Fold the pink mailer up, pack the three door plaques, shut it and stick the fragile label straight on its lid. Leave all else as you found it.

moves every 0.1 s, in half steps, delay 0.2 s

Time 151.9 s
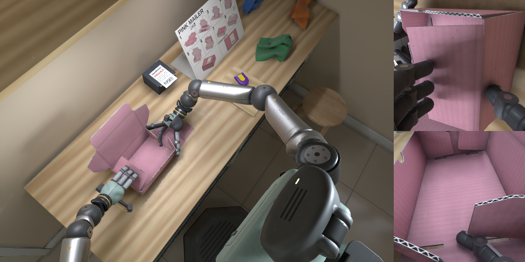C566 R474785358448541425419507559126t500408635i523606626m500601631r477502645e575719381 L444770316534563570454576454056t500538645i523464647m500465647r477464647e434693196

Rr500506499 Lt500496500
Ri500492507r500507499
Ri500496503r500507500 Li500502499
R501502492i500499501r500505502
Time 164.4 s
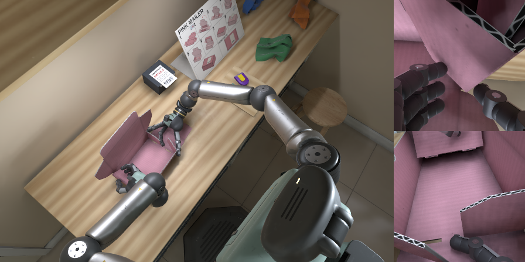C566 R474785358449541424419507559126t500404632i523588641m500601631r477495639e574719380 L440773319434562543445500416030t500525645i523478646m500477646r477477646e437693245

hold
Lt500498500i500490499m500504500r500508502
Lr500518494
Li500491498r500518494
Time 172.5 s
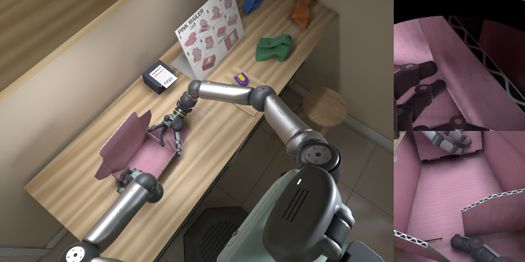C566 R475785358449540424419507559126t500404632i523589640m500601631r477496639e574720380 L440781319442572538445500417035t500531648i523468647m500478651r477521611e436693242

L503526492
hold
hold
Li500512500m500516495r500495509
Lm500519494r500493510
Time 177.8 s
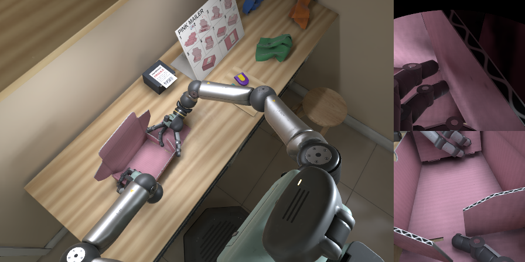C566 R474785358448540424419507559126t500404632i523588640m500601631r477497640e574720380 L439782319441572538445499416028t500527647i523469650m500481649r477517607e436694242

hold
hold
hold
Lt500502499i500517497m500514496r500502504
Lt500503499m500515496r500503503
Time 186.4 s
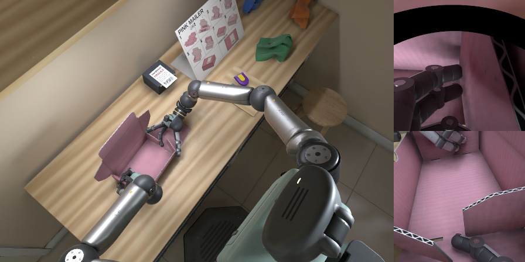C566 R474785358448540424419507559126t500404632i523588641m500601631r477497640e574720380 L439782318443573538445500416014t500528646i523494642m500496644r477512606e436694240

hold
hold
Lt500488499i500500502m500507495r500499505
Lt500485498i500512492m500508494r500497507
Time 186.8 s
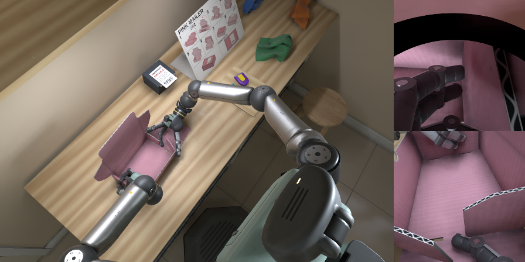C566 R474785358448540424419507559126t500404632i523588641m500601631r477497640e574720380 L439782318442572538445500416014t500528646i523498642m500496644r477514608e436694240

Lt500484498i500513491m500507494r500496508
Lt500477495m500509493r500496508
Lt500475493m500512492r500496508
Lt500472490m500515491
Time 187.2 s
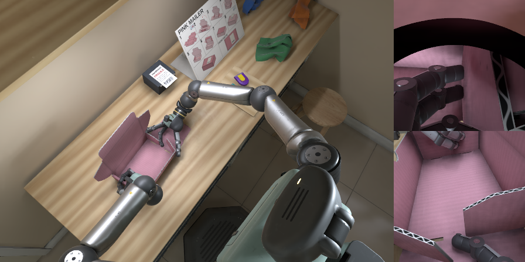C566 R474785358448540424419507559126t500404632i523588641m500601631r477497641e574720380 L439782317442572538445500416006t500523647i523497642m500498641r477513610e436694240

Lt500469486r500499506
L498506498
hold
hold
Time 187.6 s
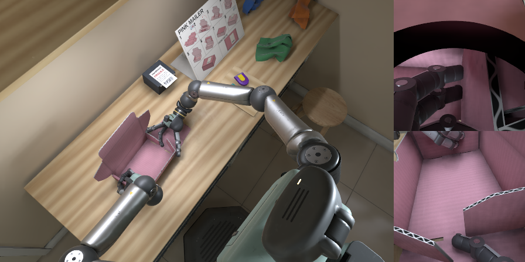C566 R474785358448540424419507559126t500404632i523588641m500601631r477497641e574720380 L439781317441572538446500416004t500520648i523497642m500498641r477511611e436694240

L498508498
L498510498
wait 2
Lt500511499i500511493m500508495r500508499
Lt500517498i500512492m500511493
Lt500516498i500511493m500514491r500508500
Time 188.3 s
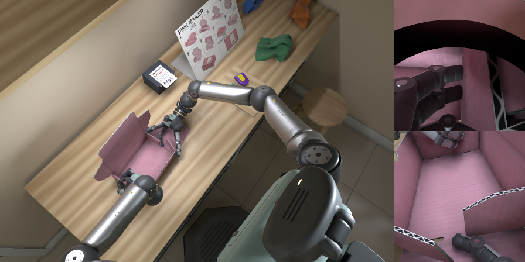C566 R474785358448540424419507559126t500404632i523588641m500601631r477497641e574720380 L439781317441572537446499416004t500520648i523497642m500498641r477511610e436694240

Lt500515497m500513491r500508499
Rr500500497 Lt500500501i500507495m500510493r500508499
Rr500502498 Lt500492502i500507495m500507496
Rr500502498 Lt500489502m500494504r500496509
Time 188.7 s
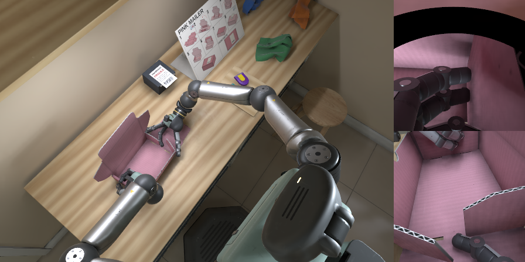C566 R474785358448540424419507558126t500404632i523588641m500601631r477498641e574720380 L440782318442572538445500416013t500536646i523504637m500505637r477520607e436694241

Rr500502498 Lm500488507r500491513
Rr500502500 L497506493t500488500m500484509
Rr500502502 Lt500485498m500494503r500490513
Rr500501504 Lt500483497m500503498
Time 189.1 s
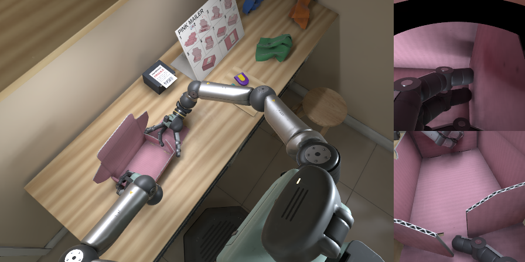C566 R474786357449540424419507558126t500404632i523587641m500601631r477498637e574720380 L439782317442572538445500416010t500531648i523505636m500503639r477523607e436694240

Rr500498502 Lt500482495i500508494m500507496r500490512
Rr500497502
R502504498r500498502 L500502500
R503500496r500499503 L500494500
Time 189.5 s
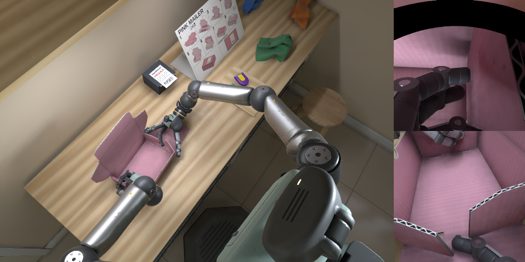C566 R474786358448540424419507559126t500404632i523587641m500601631r477497638e574720380 L439782317442572538446500416010t500527648i523503637m500499641r477520608e436694240

R503498496r500501502 L500494500
Rr500504502
Rr500507500
Rr500508500 Lt500501499m500502499r500503503
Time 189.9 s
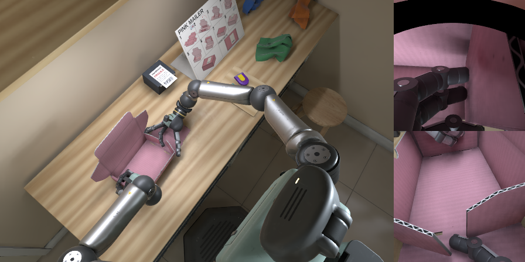C566 R474785358449541424419507559126t500404632i523587641m500601631r477494640e575720381 L438781317442572538446500416006t500525648i523502638m500501640r477517612e436694239

Rr500508499 Lt500503499m500503498r500506501
Rr500506499 L502498498t500504499m500505497r500508499
Rr500501499 Lt500488497i500506496m500505496r500503503
Rr500496500 Lt500473494i500507494m500503497r500497507
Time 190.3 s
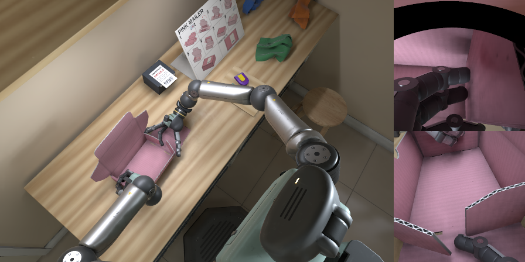C566 R475785358449541424419508559126t500404632i523587641m500601631r477501639e575720381 L439781317442572538445500416009t500529648i523504637m500502639r477519613e435694239

Rr500492500 Li500508492m500501499r500491510
Rr500492500 Li500510491r500490509
Rr500492500 Li500513489m500503498r500490509
Rr500494501 Lm500505496r500490509
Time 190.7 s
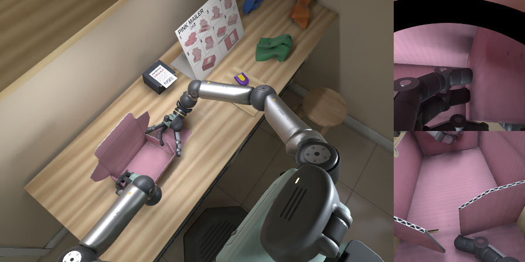C566 R475785358449541424419508559126t500404632i523587641m500601631r477499638e575720381 L439781317442572538445500416005t500527648i523504636m500504637r477521615e436693239

Rr500499502 Lm500508494r500489510
Rr500507503
Rr500509501
Rr500508500
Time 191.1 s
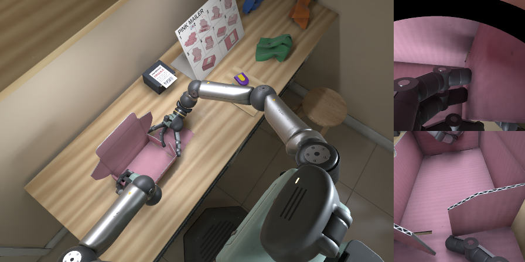C566 R475785358449541424419508559126t500404632i523587641m500601631r477490638e575720381 L438781317442572538446500416004t500524648i523504635m500502637r477517615e436694239

Rr500508500
Rr500509500
Rr500510502
Rr500508504
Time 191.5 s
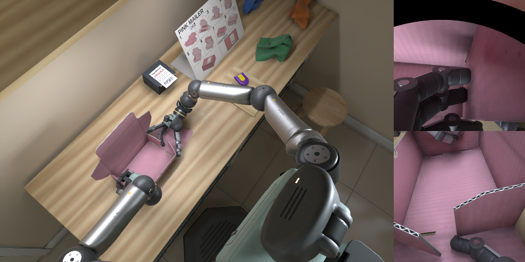C566 R475785358449541424419508559126t500404632i523587641m500601631r477496637e575720381 L439781317442572538446501416004t500524648i523503635m500502637r477516616e436694239

Rr500502504 L505504497
Rr500495502 L505508497
Rr500492500 L505512497e502500502
Rr500492500 L505516497
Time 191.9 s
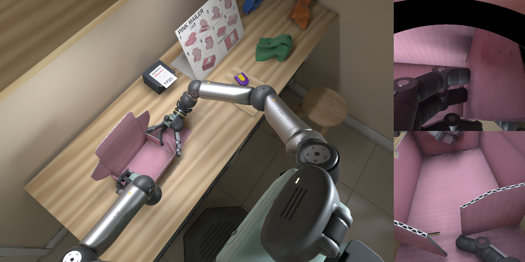C566 R475785358449541424419508559126t500404632i523587641m500601631r477502638e575720381 L439781317442572538446501416004t500524648i523503635m500502637r477516616e436694239

Rr500494499 L505518497i500510495m500506497r500503502
Rr500500499 L505520497i500512494m500508497r500504502
Rr500503500 L505522497i500512493m500511495r500506501
Rr500506500 Li500513492m500512494
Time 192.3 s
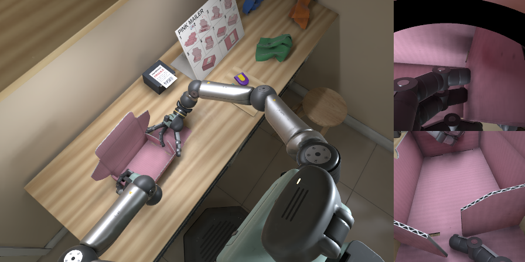C566 R475785358449541424419507559126t500404632i523587641m500601631r477494639e575719380 L438781317441572538446500416004t500524648i523503635m500503637r477516615e436693240

Rr500508501 Li500513490m500512492r500504502
R498500498r500510501 Li500514489r500501504
Rr500510502 L501520492t500493498i500498502m500498502r500497503
Rr500508504 Lt500513499i500496504m500496504r500494504
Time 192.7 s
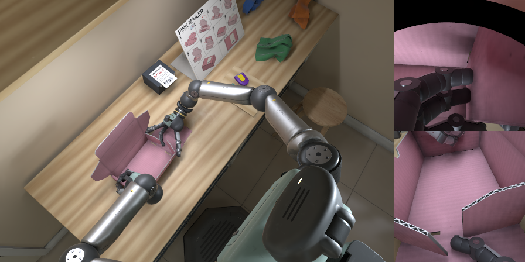C566 R475785358449540424419508559126t500404632i523587641m500601631r477497638e574720380 L439781318441572537446499416003t500527648i523506635m500506637r477520615e436694241

Rr500502504 Lt500518498i500495505m500495505r500492506
Rr500494501 Lt500519497r500490509
Rr500492500 Lt500505499i500501500m500500499r500489512
Rr500492500 Lt500495501i500503498m500502498
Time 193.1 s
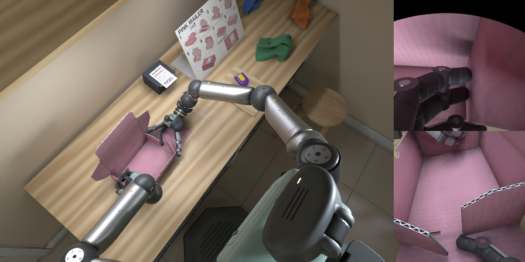C566 R475785358449541424419508559126t500404632i523587641m500601631r477502639e575720380 L438782318441572537445499416015t500535648i523502638m500502640r477519611e436694241

Rr500492499 Lt500491501i500503497m500503497r500492510
Rr500495498 Lt500492501i500505495m500504497r500494509
Rr500500498 Li500506494m500506496r500495509
Rr500508500 Li500507493m500506495r500497507
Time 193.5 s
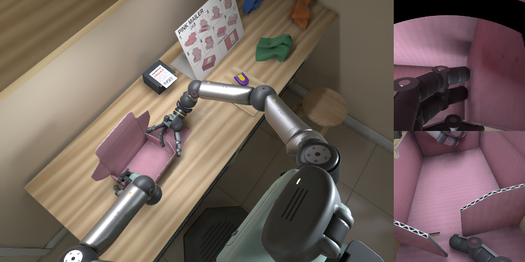C566 R475785358449541424419508559126t500404632i523587641m500601631r477493640e575720380 L438781318442572538445500416018t500538647i523502639m500502640r477517612e436694240

Rr500507500 Li500507494m500507495r500497507
Rr500509502 Lr500497507
Rr500508502 Li500506498m500505497
Rr500506503
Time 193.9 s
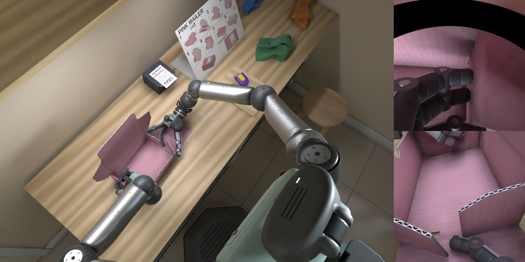C566 R475785358449541424419508559126t500404632i523587641m500601631r477496638e575720380 L438782318442572538445500416011t500534648i523505634m500505637r477518610e436694240

Rr500503503
Rr500498503 L503516492
Rr500495501 L504520490i500496503m500496503r500498507
Rr500493500 L504524490i500492505m500492506r500496508
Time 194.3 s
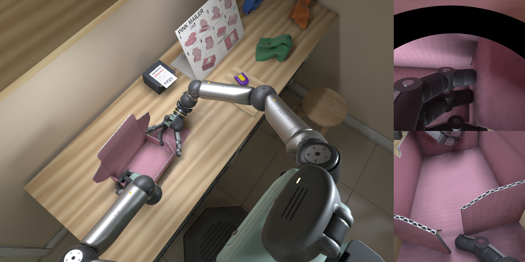C566 R475785358449541424419508559126t500404632i523587641m500601631r477501639e575720381 L439782318442572538445500416008t500534648i523508634m500508636r477519610e436694240

Rr500492498 L504526490i500489506m500490506r500494509
Rr500494496 L504526490i500495503m500497502r500492511
Rr500499496 L504524489t500499501i500501499m500502498r500491512
Rr500507499 Li500505497m500504497r500490512
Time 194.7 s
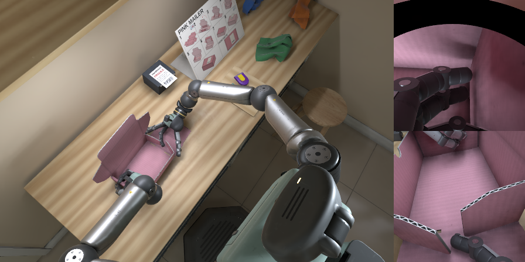C566 R475785358449541424419507559126t500404632i523587641m500601631r477495640e575720380 L438782318441572538445499416015t500534648i523501638m500501641r477520608e436694240

Rr500506501 Lm500503498
Rr500506503 Lr500491512
Rr500506504 Lt500500499r500492511
Rr500506505 Lr500493511
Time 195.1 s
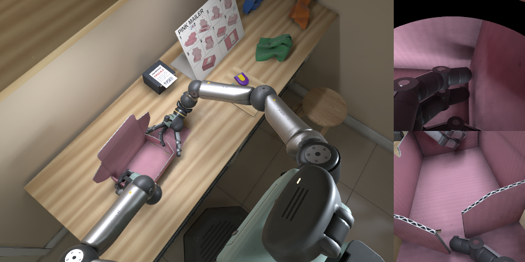C566 R475785358449541424419508559126t500404632i523587641m500601631r477496637e575720380 L438783318441572538445499416012t500533648i523503637m500503639r477518607e436694240

Lr500494510
Rr500503503 Lr500496509
Rr500501501 Lr500497508
Rr500499500 L505512493500496498500r500498507
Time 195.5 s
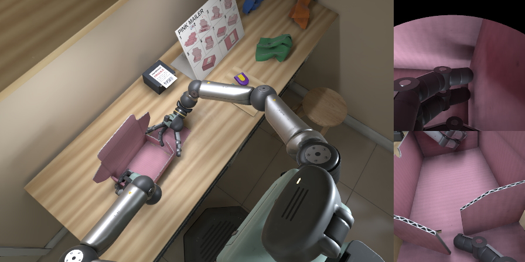C566 R475785358449541424419508559126t500404632i523587641m500601631r477499640e575720380 L438783318442572538445499417011t500533648i523504637m500504638r477517606e436694240

Rr500498498 L503496496502494498500r500499507
Rr500497497 L502474498500494498500
Rr500497496 L500452500499496496500r500500506e498464510
L502438500498500487500t500499500r500501505e493434495
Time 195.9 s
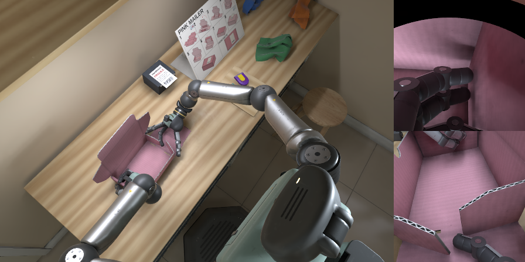C566 R475785358449541424419508559126t500404632i523587641m500601631r477498640e575720380 L438783318442573536447499415011t500533648i523504637m500504638r477517608e436695241

Rr500499499 L507432495496502479500t500496499m500499501r500501505e490430474
Rr500501502 L505446495495504481500i500500501m500499500
Rr500502502 L503474496t500496498m500499500
Rr500502502 L500496498498500498500t500496498
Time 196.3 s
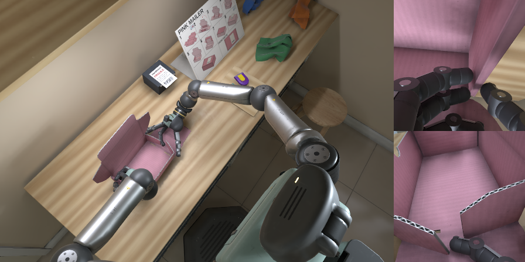C566 R475786358449541424419508559126t500404632i523587641m500601631r477495636e575720381 L439771318448579534447502415011t500532647i523504637m500504639r477517616e435683239

Rr500502502 L500500498
hold
Lt500496500i500496503m500495503r500497505
Rr500502501 L510494492497500493500t500497500i500474509m500475508r500463528e500486500
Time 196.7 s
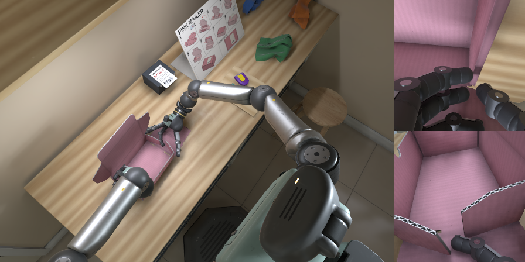C566 R474785358449541424419508559126t500404632i523587641m500601631r477497638e575720381 L439768318452581533446503416007t500527645i523504638m500503639r477518618e434681237

Rr500503501 L522486479491500480500t500502500i500471508m500472507r500457528e499464492
L532484481486500473500t500506500i500474505m500476504r500463518e503456496
L536486494483500471500t500510500i500482502m500483501r500476505e508460514
Rr500501501 L538494515481500470500e514474537
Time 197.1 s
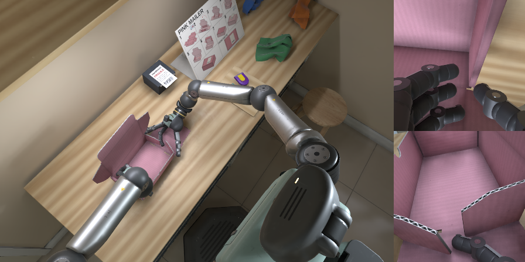C566 R475785358449541424419508559126t500404632i523587641m500601631r477498639e575720381 L441767316457585531447504416023t500525645i523485645m500484645r477491642e434677236

L540500529480500472500e516490549
Rr500499500 L539514535482500473500i500498500e517506554
Rr500498499 L535528532482498473500e517520554
Rr500497499 L524550524484498477500
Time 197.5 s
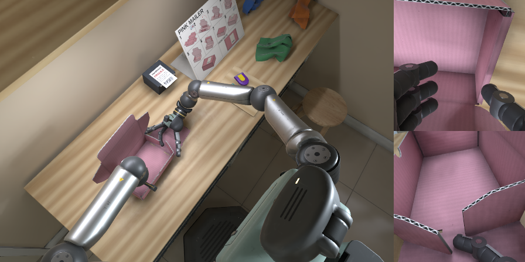C566 R475785358449541424419508559126t500404632i523587641m500601631r477499639e575720380 L450765318476595519447504415048t500534645i523468647m500468646r477468647e437671242

L514570515485500479500
Rr500498499 L507574505489500482500
L504562503490500486500
Rr500501500 L502546500
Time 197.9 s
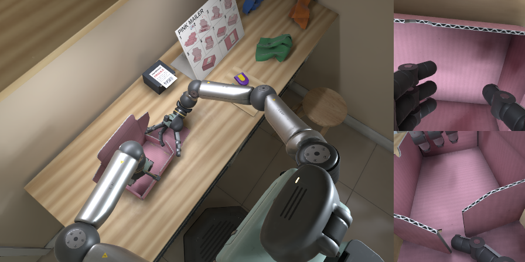C566 R475785358449541424419508559126t500404632i523587641m500601631r477496639e575720381 L456776323495600506449502414050t500535645i523467647m500467646r477468647e440678253

Rr500503500 L502532498498500498500
Rr500504501 L500522498
Rr500505502 L500520498
Rr500505503 L500516498
